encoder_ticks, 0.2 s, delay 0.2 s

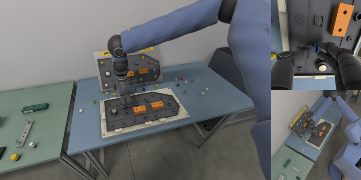R joints 109 15 -112 112 -68 17 -10, 613 49 38, -11 -2 -99, -95 -28 11, 7, tips 0 -15 175, 15 14 177, -15 14 178. Torso joints 640. Head -2 43. Camera 140 -5 595, 73 -2 -68, -3 -100 0
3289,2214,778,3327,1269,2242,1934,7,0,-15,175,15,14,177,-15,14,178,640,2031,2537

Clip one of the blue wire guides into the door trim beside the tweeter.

3279,2212,773,3324,1272,2233,1932,0,0,1,168,15,1,172,-15,-1,172,640,2030,2537
